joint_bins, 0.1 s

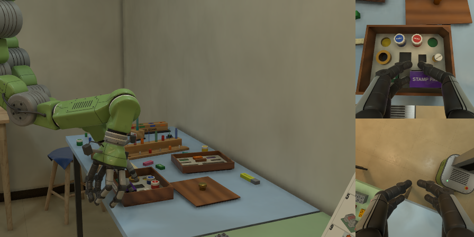R joints 43 -16 62 56 35 -140 -106, 302 -507 127, -31 -13 -94, -39 92 0, 10, tips 18 -13 147, 18 13 147, -18 29 147, -18 -31 147. L joints -57 26 5 59 129 91 -57, 467 -217 57, 46 2 -89, -1 -100 -2, 10, tips 18 13 147, 18 -13 147, -18 -17 146, -18 69 146. Torso joints 767. Base. Camera 90 -1535 572, 38 90 -21, 92 -39 1

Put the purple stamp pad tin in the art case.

128 128 128 128 128 128 128 20 128 128 128 128 128 128 128 128 128 128 128 128 127 131 126 124 125 129 132 20 128 128 128 128 128 128 128 128 128 128 128 128 128 128 128 128
